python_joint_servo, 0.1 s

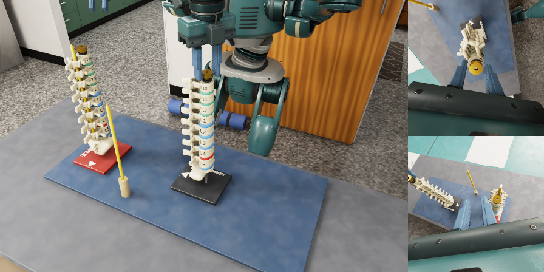R joints 102 61 -62 115 -89 80 27, 478 -203 457, 63 36 -69, 50 -87 1, 21. L joints 115 23 -96 74 -69 100 -72, 513 112 368, 0 1 -100, -83 55 1, 33. Torso joints 382. Base. Camera 1103 405 701, -70 -36 -61, -45 89 0
right.servo_j([1.774, 1.065, -1.089, 2.001, -1.560, 1.400, 0.475])
right.gripper.move(0.021)
left.servo_j([2.005, 0.397, -1.680, 1.293, -1.206, 1.748, -1.254])
left.gripper.move(0.033)
torso.move(0.382)
base.move(0.000, 0.000, 0.000)

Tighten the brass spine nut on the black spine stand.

right.servo_j([1.773, 1.066, -1.089, 2.003, -1.561, 1.398, 0.475])
left.servo_j([2.041, 0.392, -1.739, 1.288, -1.159, 1.718, -0.790])
